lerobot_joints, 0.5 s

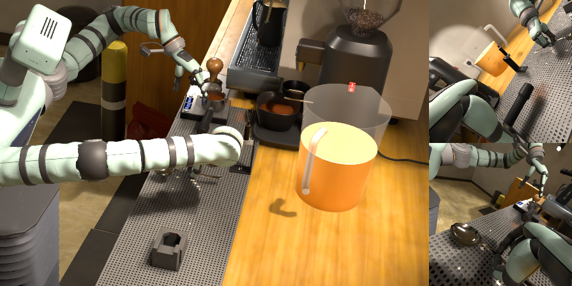R joints 127 29 -103 35 -53 114 76, 607 -8 35, -32 -1 -95, -22 97 7, 0, tips 15 30 90, 16 43 91, 6 38 54. L joints 98 97 -43 118 115 -81 56, 547 249 117, 16 -6 -98, -92 34 -17, 60, tips 13 10 103, 13 -87 104, 5 -37 62. Torso joints 86. Camera 843 -1386 1050, -11 83 -55, 98 19 9
{"right_j1.pos": 126.9, "right_j2.pos": 29.4, "right_j3.pos": -102.6, "right_j4.pos": 35.0, "right_j5.pos": -53.1, "right_j6.pos": 114.4, "right_j7.pos": 75.8, "right_grip.pos": 0, "right_thumb_x.pos": 15.2, "right_thumb_y.pos": 30.3, "right_thumb_z.pos": 90.0, "right_index_x.pos": 16.4, "right_index_y.pos": 42.9, "right_index_z.pos": 91.2, "right_middle_x.pos": 5.6, "right_middle_y.pos": 37.5, "right_middle_z.pos": 53.8, "left_j1.pos": 97.7, "left_j2.pos": 96.7, "left_j3.pos": -43.4, "left_j4.pos": 117.8, "left_j5.pos": 115.2, "left_j6.pos": -80.8, "left_j7.pos": 56.2, "left_grip.pos": 74, "left_thumb_x.pos": 12.8, "left_thumb_y.pos": 10.5, "left_thumb_z.pos": 103.2, "left_index_x.pos": 12.6, "left_index_y.pos": -87.4, "left_index_z.pos": 104.4, "left_middle_x.pos": 5.0, "left_middle_y.pos": -36.7, "left_middle_z.pos": 62.5, "t1.pos": 86.4}

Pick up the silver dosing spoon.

{"right_j1.pos": 126.3, "right_j2.pos": 26.9, "right_j3.pos": -104.7, "right_j4.pos": 33.0, "right_j5.pos": -55.7, "right_j6.pos": 116.6, "right_j7.pos": 73.6, "right_grip.pos": 0, "right_thumb_x.pos": 15.6, "right_thumb_y.pos": 34.1, "right_thumb_z.pos": 88.1, "right_index_x.pos": 16.9, "right_index_y.pos": 39.4, "right_index_z.pos": 89.2, "right_middle_x.pos": 5.6, "right_middle_y.pos": 37.6, "right_middle_z.pos": 53.7, "left_j1.pos": 97.7, "left_j2.pos": 96.7, "left_j3.pos": -43.4, "left_j4.pos": 117.8, "left_j5.pos": 115.2, "left_j6.pos": -80.9, "left_j7.pos": 56.3, "left_grip.pos": 74, "left_thumb_x.pos": 12.4, "left_thumb_y.pos": 10.1, "left_thumb_z.pos": 103.3, "left_index_x.pos": 12.6, "left_index_y.pos": -89.4, "left_index_z.pos": 104.2, "left_middle_x.pos": 5.2, "left_middle_y.pos": -36.1, "left_middle_z.pos": 62.9, "t1.pos": 86.4}
